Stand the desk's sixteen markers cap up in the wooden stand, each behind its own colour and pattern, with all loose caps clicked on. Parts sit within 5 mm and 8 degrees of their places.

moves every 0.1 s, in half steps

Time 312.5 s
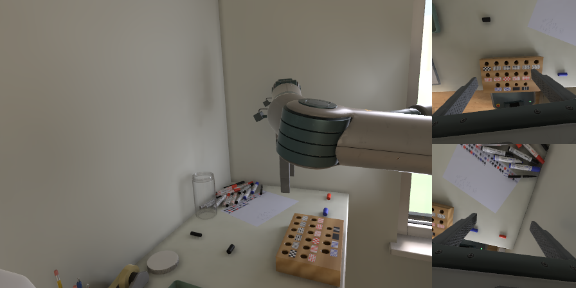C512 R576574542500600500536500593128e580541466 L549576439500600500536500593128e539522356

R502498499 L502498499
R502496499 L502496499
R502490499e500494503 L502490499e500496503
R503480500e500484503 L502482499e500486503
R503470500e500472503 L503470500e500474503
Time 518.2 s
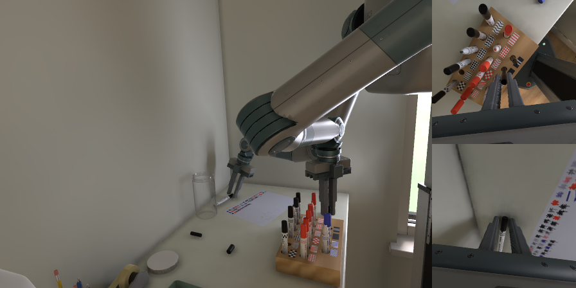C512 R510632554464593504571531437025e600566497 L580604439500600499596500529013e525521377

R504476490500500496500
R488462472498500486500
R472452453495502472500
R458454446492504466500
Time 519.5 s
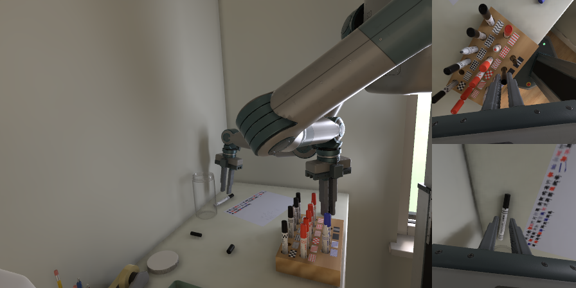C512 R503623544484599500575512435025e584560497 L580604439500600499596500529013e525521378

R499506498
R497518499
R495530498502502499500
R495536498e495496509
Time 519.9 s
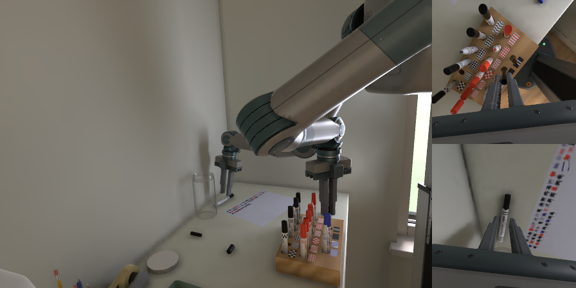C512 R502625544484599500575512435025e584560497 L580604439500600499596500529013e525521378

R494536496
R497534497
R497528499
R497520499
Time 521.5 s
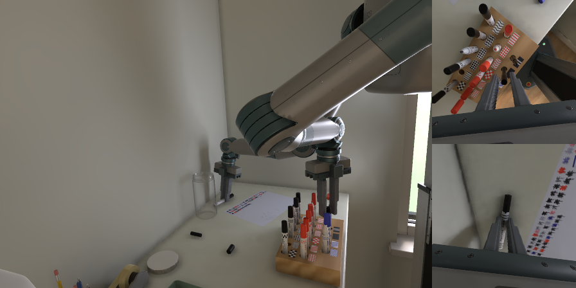C512 R501633544484599500575512434015e583560498 L580604439500600499596500529027e525521378

hold
R502492499500500500495 L501494497
R504476498 L501478497
R508454492503496501500 L497458499
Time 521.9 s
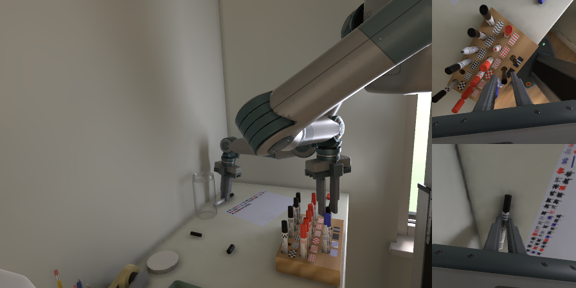C512 R501632544484599500575512434015e583560498 L580603439500600499596500529032e524521378

R514430477510484502500 L485432500503502497500
R523412451521468504500 L464420502506506493500
R532406417537446506500 L432420505510510487500
R538406386551426509500 L406430505512514482500
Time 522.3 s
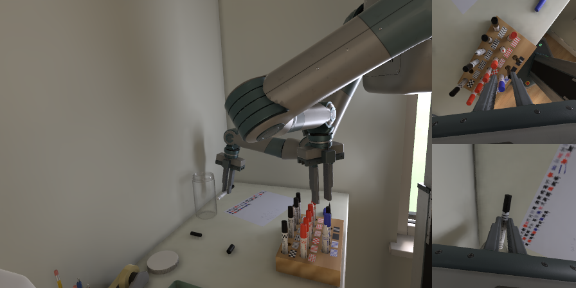C512 R504619537481598509585521451015e590563492 L573592440504600502597495526032e520513374

R541414361561410511500e642542446 L390438508513516479500
R543420345566400511500e656536462 L382442509514516477500
R543430336568396512500e658526483 L379442512516516476500
R543436330571392513500e655516502 L377442513516516476500
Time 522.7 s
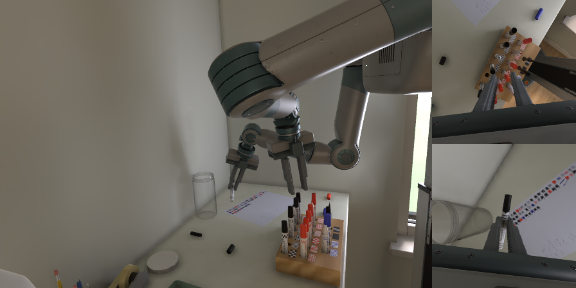C512 R510607514465589530594534508015e612569485 L555583441518598508597481516032e513500361

R542440323571390513500e643508520 L377442513516516476500
R543442319571390513500e629500537 L377442511516516476500
R544444316573388513500e608494550 L377442511517516478500
R545444314573388514500e585490562 L377442511517516478500
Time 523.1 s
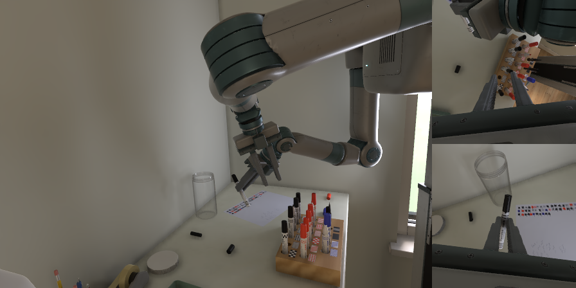C512 R516598487441573534568523569015e633570488 L536574443531594514595468506032e511491352

R547444308573386514500e562488569 L379444512517518478500
R548446312571390513500e536488569 L392454511515516479500
R546450326566398513500e513490566 L419476513512514482500
R540460355557416511500e495492554 L452504514510510487500
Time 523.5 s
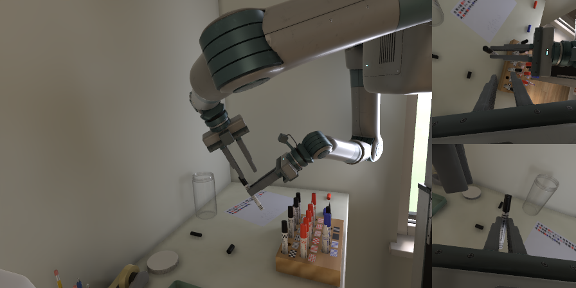C512 R523590459421558519519494598015e641568498 L519568445543589517590457495032e511489352

R529472399538440508500 L491538515
R517484438524464505500 L516556517
L528558514
L526546511
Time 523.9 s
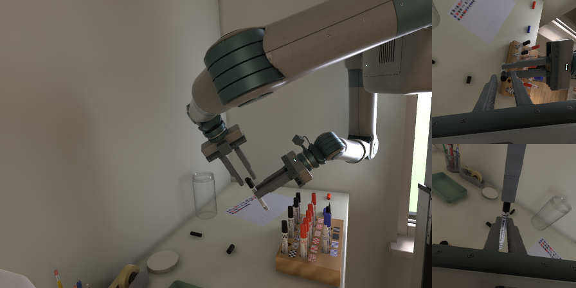C512 R525587450416554510499480598015e640568503 L520576447545587518589455493032e512495355

hold
L510512502500500500500
hold
hold
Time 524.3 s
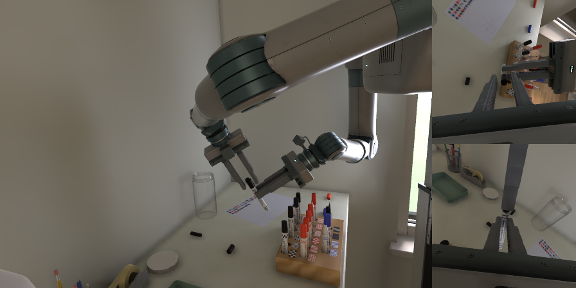C512 R525587449416554509498480598015e640568503 L522578448545587518589455493032e513497356

L502498499
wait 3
R503498501
hold
hold
L502498499500500500476
hold
hold
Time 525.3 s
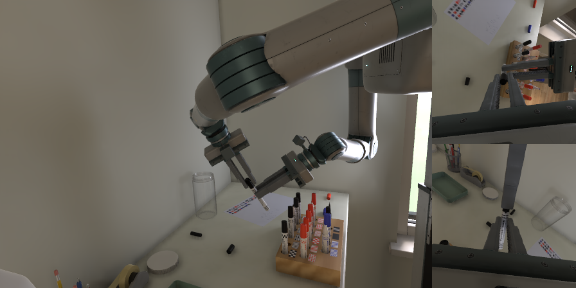C512 R525587449416554509498480598015e640568503 L522578448546587518589455493017e513497356

hold
hold
hold
R502498499500500500531
hold
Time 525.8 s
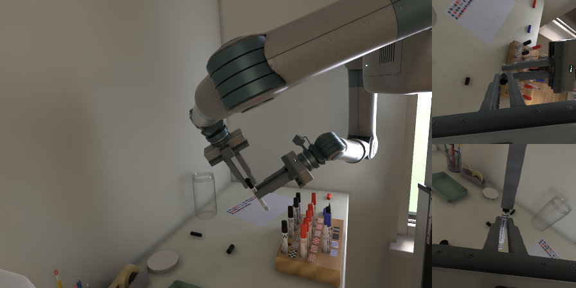C512 R525587449416554509498480598032e640568503 L522578448546587518589455493017e513497356

hold
hold
R508496499
R522488500
R532480504495500493500 L496498500
